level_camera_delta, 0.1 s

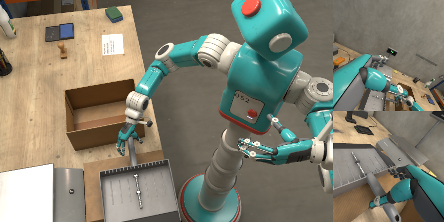R -108 922 480, 24 90 -35, -79 -3 -61, 63, tips 10 -8 81, 14 69 82, 3 70 83, -8 70 80, -19 69 68. L 165 449 270, -64 16 75, 76 -4 65, 63, tips 10 8 81, 14 -69 82, 3 -70 83, -8 -70 80, -19 -69 68. Camera 1958, 1 82 57, 100 -1 0

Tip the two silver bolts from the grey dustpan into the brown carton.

R500500500 L500500500500500500500
